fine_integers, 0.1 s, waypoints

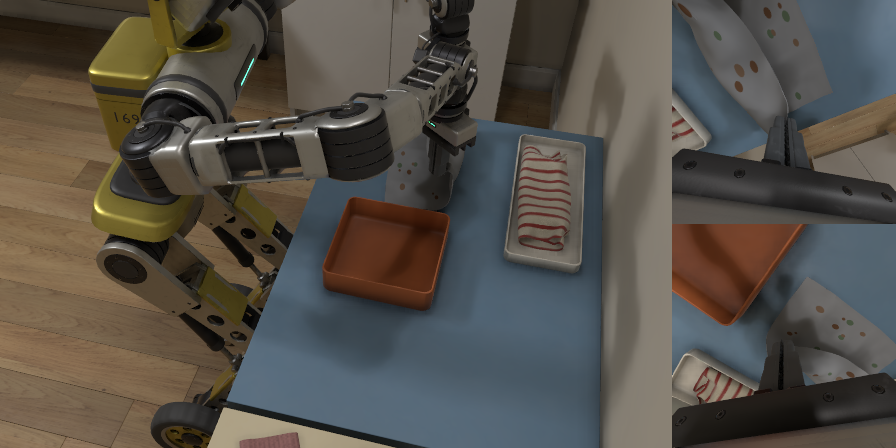R 433 18 91, 0 0 -100, -75 67 0, 2. L 422 219 91, 1 0 -100, -75 67 0, 2. Base. Camera 446 -933 939, -14 67 -73, 98 19 -1
43285,1842,9073,-12821,28649,4,234,42212,21911,9079,-12801,28621,-2,243,0,0,0

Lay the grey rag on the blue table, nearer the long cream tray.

39177,2324,2718,-13241,28454,19,76,37333,22386,2707,-13252,28486,18,237,3,-1,2
